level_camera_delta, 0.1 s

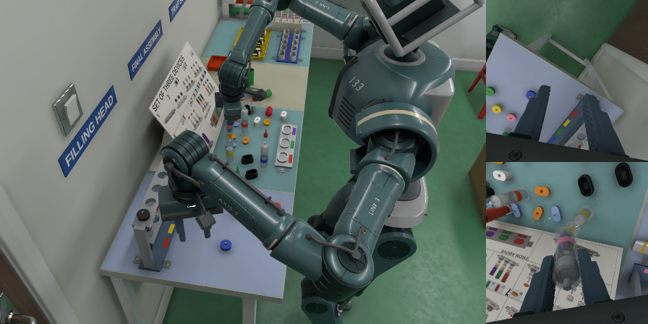R -38 776 1025, -6 93 35, 13 36 -92, 25. L -93 665 503, -1 100 0, -98 -1 -19, 37. Base. Camera 991, 0 69 73, 100 0 0

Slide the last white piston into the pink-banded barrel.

R501491485513500502490 L500500500 B500500500
